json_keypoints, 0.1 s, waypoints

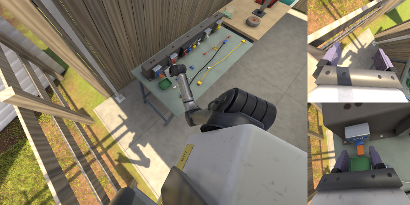R 411 -553 151, 68 -18 -71, -26 -96 0, 53. L 237 456 204, 77 8 -63, 39 -85 36, 89. Base. Head -57 69. Camera 191 -47 838, 20 -30 -93, -84 -54 0
{"right": {"points": [329.3, -530.9, 235.5, 420.8, -517.8, 150.6, 401.6, -588.2, 150.5]}, "left": {"points": [144.6, 446.1, 279.8, 258.1, 409.7, 223.6, 215.8, 502.0, 184.0]}, "base": [0.0, 0.0, 0.000], "head": [-0.999, 1.200]}

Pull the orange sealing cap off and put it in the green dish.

{"right": {"points": [331.3, -533.7, 223.2, 422.9, -519.1, 138.6, 404.3, -590.8, 138.5]}, "left": {"points": [142.7, 445.4, 276.7, 256.9, 408.8, 221.8, 214.2, 500.8, 180.7]}, "base": [0.1, 0.4, 0.000], "head": [-0.996, 1.200]}
